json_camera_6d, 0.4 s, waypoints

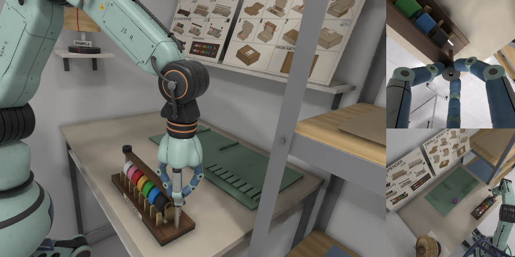R -34 147 522, -7 92 37, 81 27 -52, 22, tips 0 -19 145, 19 3 145, -10 15 145. Base. Camera 450, 8 -92 -37
{"arm": {"position": [-0.034, 0.147, 0.522], "rotation": [0.579, -0.267, 0.771, 0.812, 0.273, -0.515], "gripper": 0.022, "thumb": [0.000, -0.019, 0.145], "index": [0.019, 0.003, 0.145], "middle": [-0.010, 0.015, 0.145]}, "base": [0.000, 0.000, 0.000]}

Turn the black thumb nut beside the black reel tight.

{"arm": {"position": [-0.033, 0.146, 0.522], "rotation": [0.713, -0.214, 0.668, 0.698, 0.316, -0.643], "gripper": 0.006, "thumb": [0.000, -0.008, 0.141], "index": [0.000, 0.009, 0.138], "middle": [-0.006, -0.007, 0.137]}, "base": [0.000, 0.000, 0.000]}
